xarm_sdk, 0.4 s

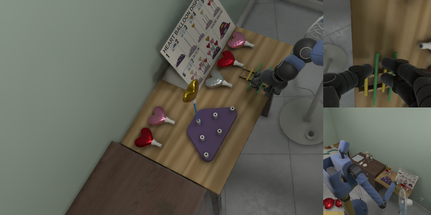R 676 -533 63, 34 -9 -94, 94 5 33, 13, tips 0 -19 176, 15 17 179, -15 17 178. Base. Camera 434 237 1526, 35 -29 -89, -83 -54 -16
arm.set_servo_cartesian([676.0, -533.1, 62.8, 160.4, 5.9, 90.7])
arm.set_gripper_position(75)
arm.move_thumb(0.0, -18.9, 176.1)
arm.move_index(15.2, 16.7, 178.5)
arm.move_middle(-15.2, 17.5, 178.0)
base.move(0.0, 0.0, 0.0)

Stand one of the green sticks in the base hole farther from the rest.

arm.set_servo_cartesian([687.6, -531.4, 32.0, 160.1, 6.1, 91.2])
arm.set_gripper_position(73)
arm.move_index(15.2, 16.8, 178.0)
arm.move_middle(-15.2, 16.7, 177.9)
